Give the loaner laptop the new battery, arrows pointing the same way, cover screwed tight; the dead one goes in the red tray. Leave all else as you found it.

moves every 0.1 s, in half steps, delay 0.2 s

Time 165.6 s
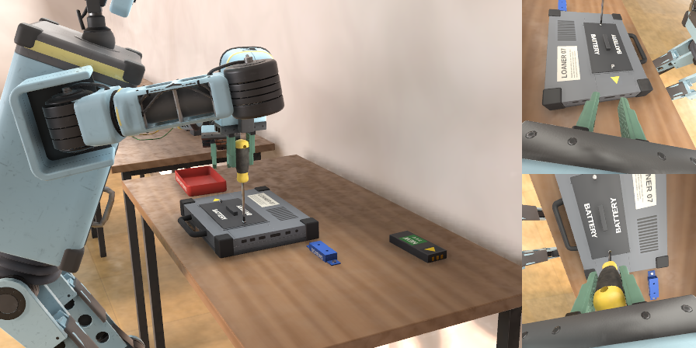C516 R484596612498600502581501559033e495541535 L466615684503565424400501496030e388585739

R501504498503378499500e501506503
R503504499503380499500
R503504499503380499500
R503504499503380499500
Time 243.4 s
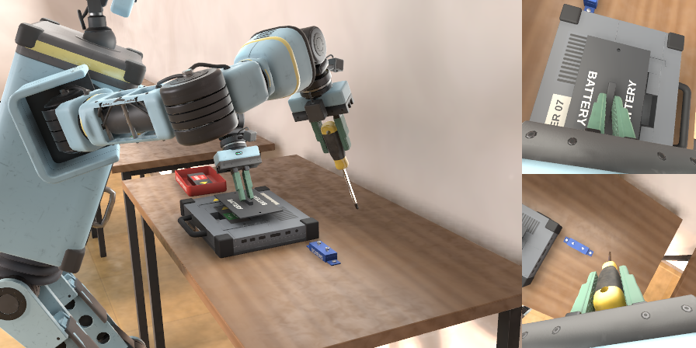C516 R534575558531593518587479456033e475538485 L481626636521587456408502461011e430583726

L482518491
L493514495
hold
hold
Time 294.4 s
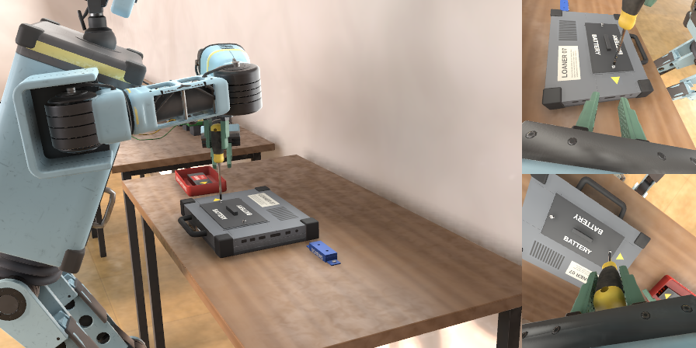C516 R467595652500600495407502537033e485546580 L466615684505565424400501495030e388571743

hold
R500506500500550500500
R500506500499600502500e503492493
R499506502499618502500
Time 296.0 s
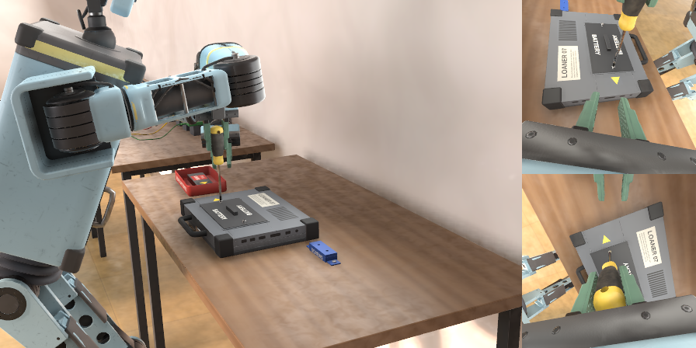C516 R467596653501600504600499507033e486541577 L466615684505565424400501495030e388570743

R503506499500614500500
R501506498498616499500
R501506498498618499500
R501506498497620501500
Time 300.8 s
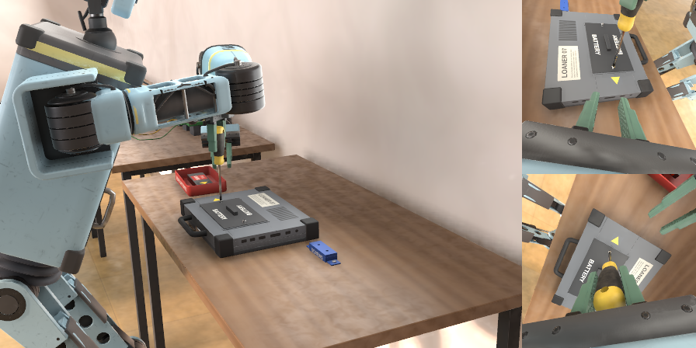C516 R467596653498600502553500585033e486546577 L466615684505565424400501495030e388571743

R502506501500614500500
R502506501499614502500
R502506501499616502500
R502506501500616500500
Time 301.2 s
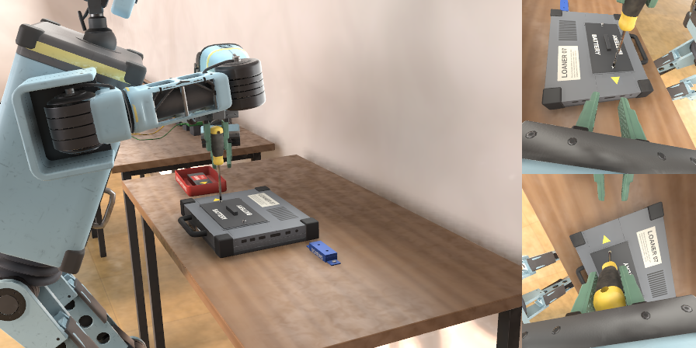C516 R467596653501600504600499507033e486543577 L466615684505565424400501495030e388571743

R503506499500614500500
R503506499500616500500
R501506498498618499500
R501506498497620501500
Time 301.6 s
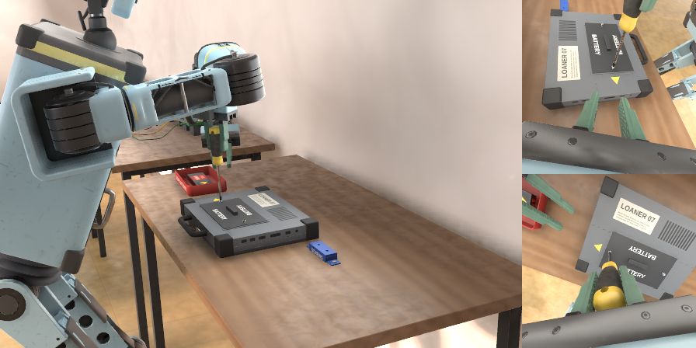C516 R468596653504600503571499429033e486541577 L466615684505565424400501495030e388571743

R501506498499620502500
R501508498500620500500
R499508497498620499500
R499502497497594501500
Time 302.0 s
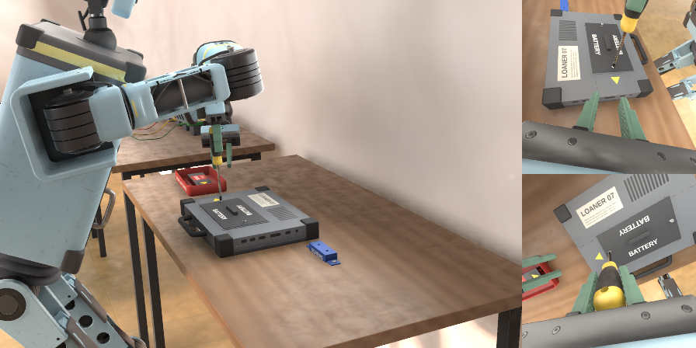C516 R468596653506600500491500400033e484538579 L466615684505565424400501495030e388571743

R501496498499546502500
R501492498500486500500
R500492500500430500500
R499496502500396500500
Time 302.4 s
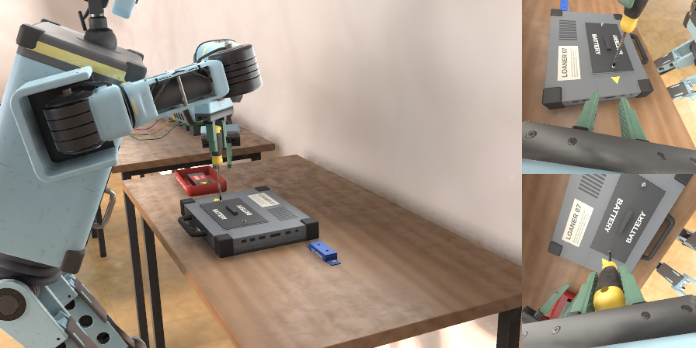C516 R468595652505600498457500410033e484537579 L466615684505565424400501495030e388571743

R501500503500384500500
R501500503502382501500
R499500502502382501500
R497498501503384499500e505506493
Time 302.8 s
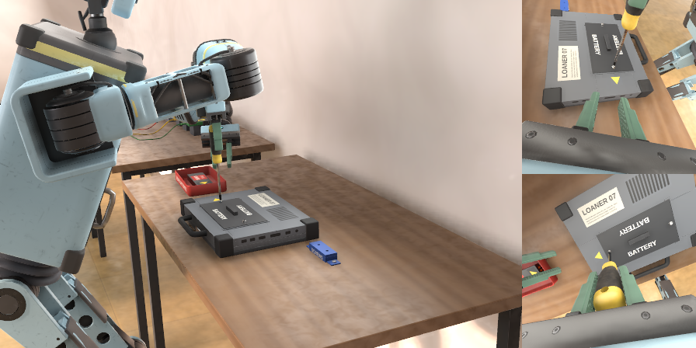C516 R468595653505600500527499404033e485539578 L466615684505565424400501495030e388571743

R497498501501386498500
R499500502501386498500
R499502502500388500500
R498500499500388500500
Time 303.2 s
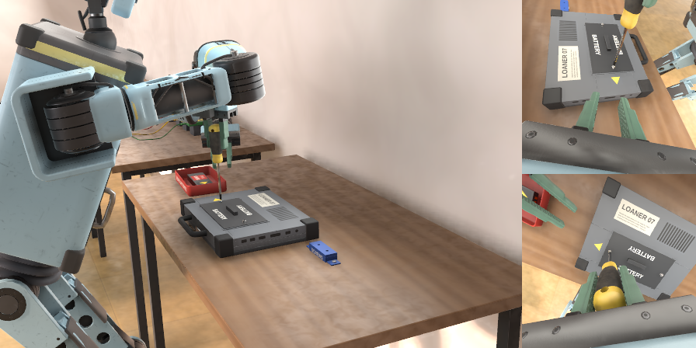C516 R468595653503600503591499458033e486541577 L466615684505565424400501495030e388571743

R496498499502388501500
R498498499502388501500
R498500499500388500500
R498500499501388498500
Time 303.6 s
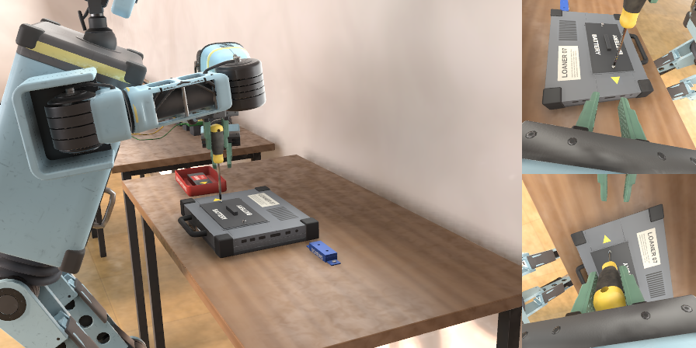C516 R467595653499600504592499540033e486544577 L466615684505565424400501495030e388571743

R498500499501388498500
R499500497500388500500
R501500498500384500500
R501500498500382500500
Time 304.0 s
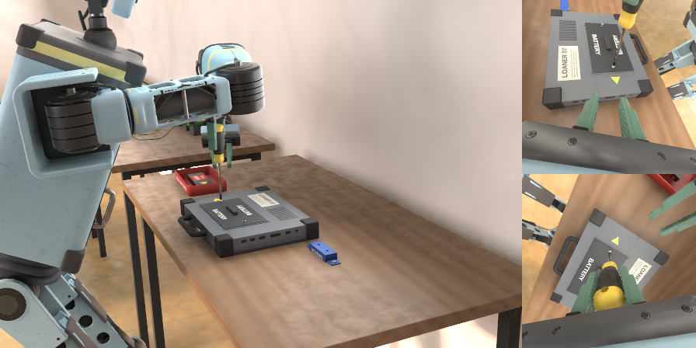C516 R467595653497600500521501598033e486546578 L466615684505565424400501495030e388571743

R501500498500382500500
R501500498500382500500
R503500499501382498500
R503500499503390499500
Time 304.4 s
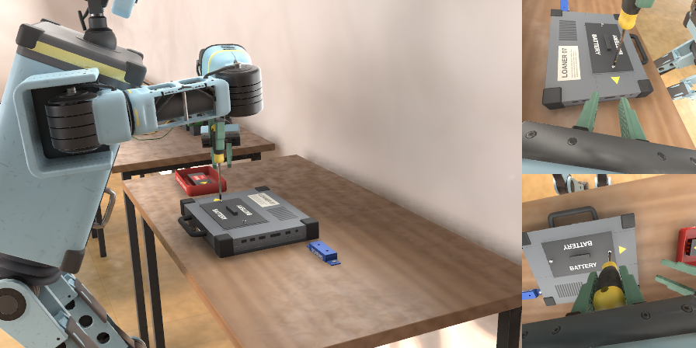C516 R467595652498600497447502585033e485547579 L466615684505565424400501495030e388571743

R501506498500432500500
R501514498500476500500
hold
R500506500
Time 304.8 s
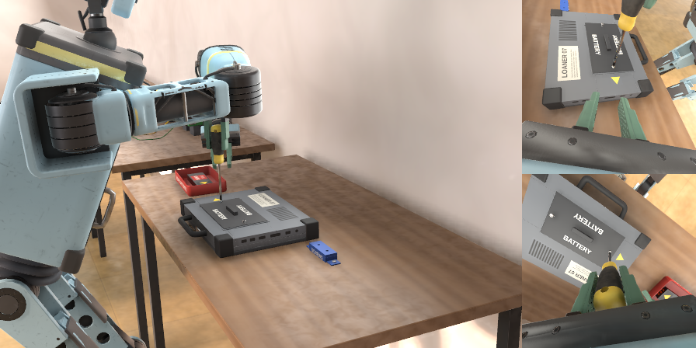C516 R467596652500600495407502537033e485548580 L466615684505565424400501495030e388571743

hold
hold
R500506500500550500500
R499504502499598502500
R499504502499616502500
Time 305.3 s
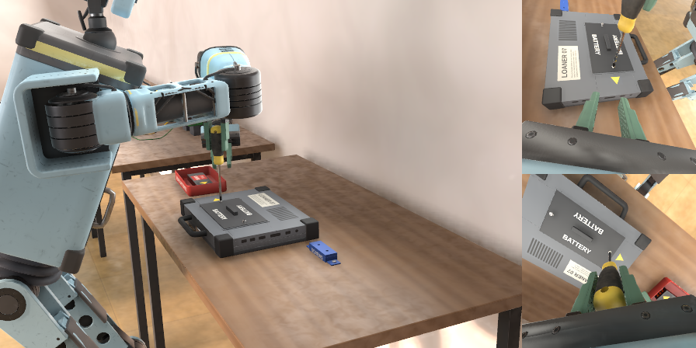C516 R467596652500600496408502540032e485548580 L466615684505565424400501495030e388571743

R499504502500620500500
R499504502500618500500
R499504502500616500500e503492491
R501504503500614500500
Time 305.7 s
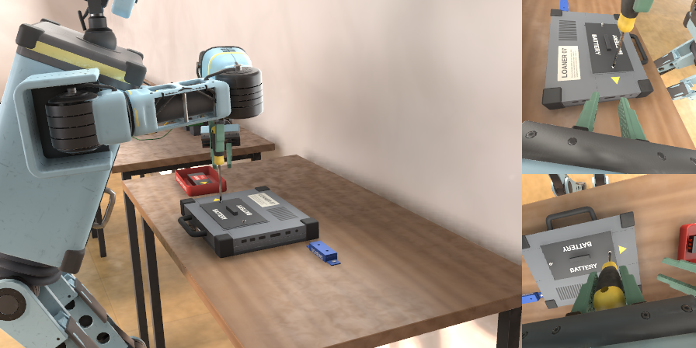C516 R467596652497600498480501598032e486548578 L466615684505565424400501495030e388571743

R501504503499614502500
R501504503499614502500
R501504503500614500500
R501504503500614500500
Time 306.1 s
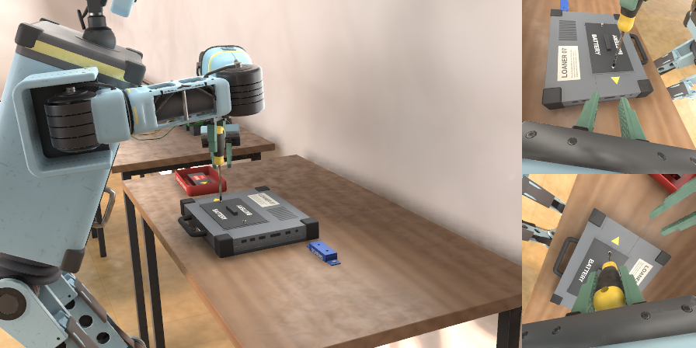C516 R467596653497600501552500586032e486547577 L466615684505565424400501495030e388570743

R502504501500614500500
R502506501500614500500
R502506501499614502500
R502506501499614502500
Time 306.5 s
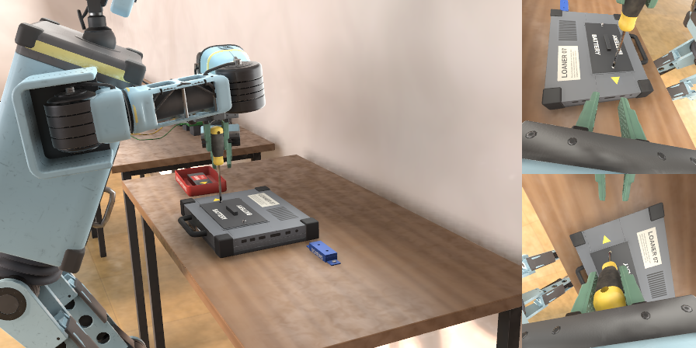C516 R467596653501600504598499518032e486545577 L466615684505565424400501495030e388571743

R503506499500614500500
R501506498498614499500
R503506499497616501500
R501506498497618501500
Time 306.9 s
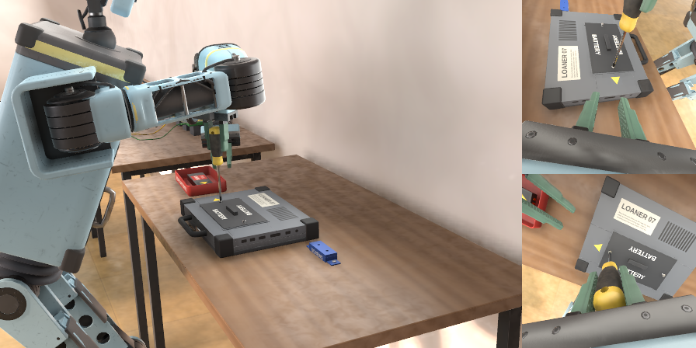C516 R468596653504600503579499439032e486543577 L466615684505565424400501495030e388571743

R501506498498620499500
R499506497498620499500
R501506496499618502500e496488505
R501502498499598502500
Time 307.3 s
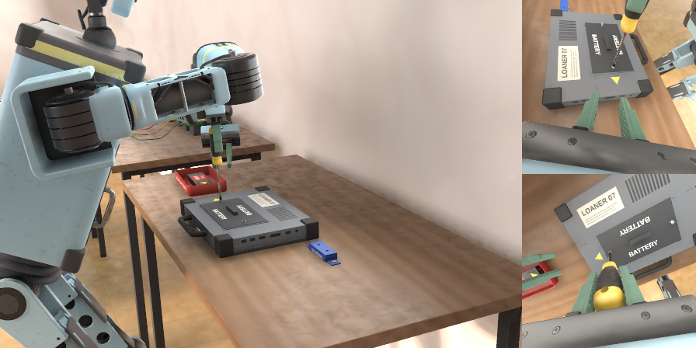C516 R468596653506600500503500400032e485541578 L466615684505565424400501495030e388570743

R501496498499552502500
R498490499500494500500
R500490500500434500500
R499496502501396498500
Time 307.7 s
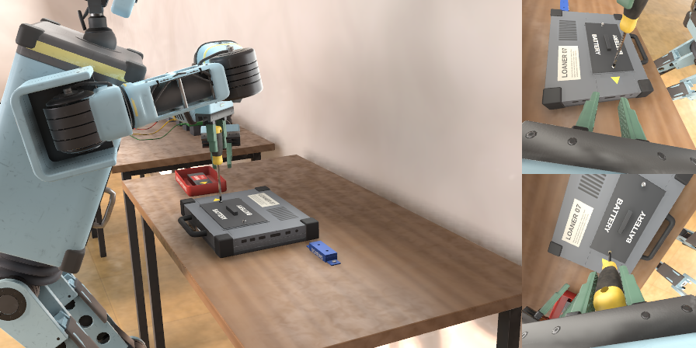C516 R468596652505600498452500412032e484539579 L466615684505565424400501495030e388571743

R501500503501384498500
R501500503500382500500
R499500502500382500500
R497500501502384501500
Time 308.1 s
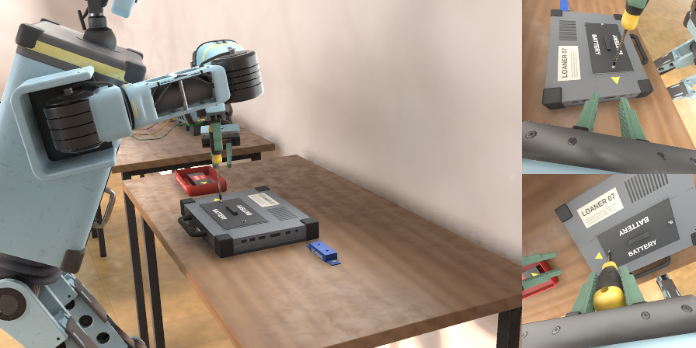C516 R468595653506600501525499403032e485540578 L466615684505565424400501495030e388571743

R497500501502386501500
R497500501500386500500
R497498501501386498500
R497498501503388499500
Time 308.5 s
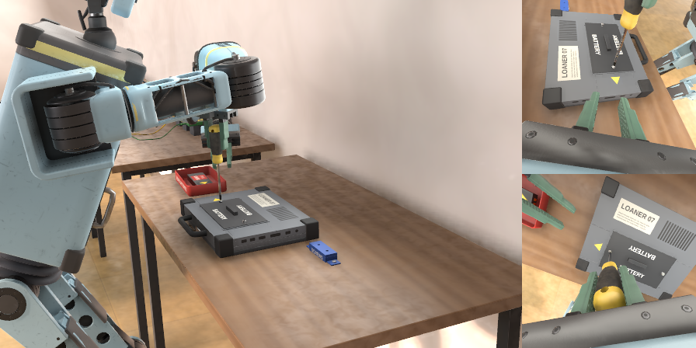C516 R468595653503600503590499456032e486543577 L466615684505565424400501495030e388571743

R498500499502388501500
R501500498500388500500
R500500500501388498500
R498500499501388498500
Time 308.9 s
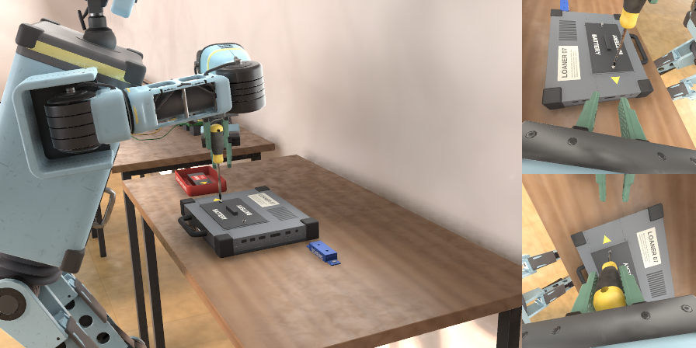C516 R467595653499600503588499548032e486545577 L466615684505565424400501495030e388571743

R499500497500388500500
R499500497500388500500
R498500499500388500500
R501500498501388498500
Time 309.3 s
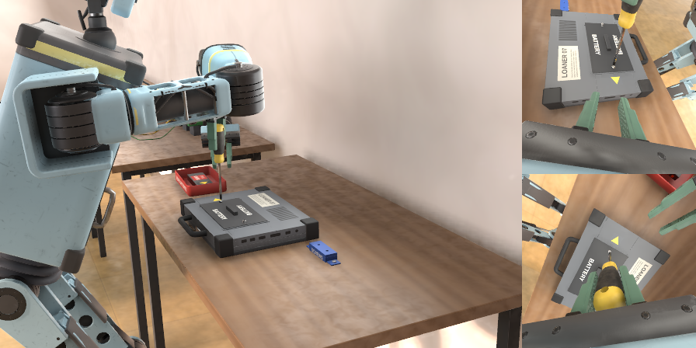C516 R467595653497600501533500594032e486547577 L466615684505565424400501495030e388571743

R501500498501386498500
R501500498500384500500
R503500499500382500500
R503500499500386500500
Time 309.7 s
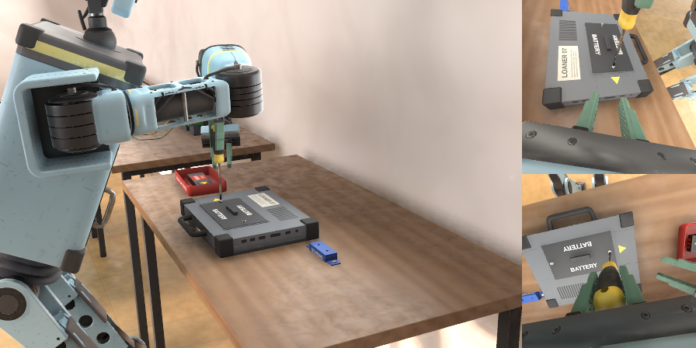C516 R467595652498600497451501587032e485548579 L466615684505565424400501495030e388571743

R501504498500422500500
R500512500500468500500
R500512500
hold
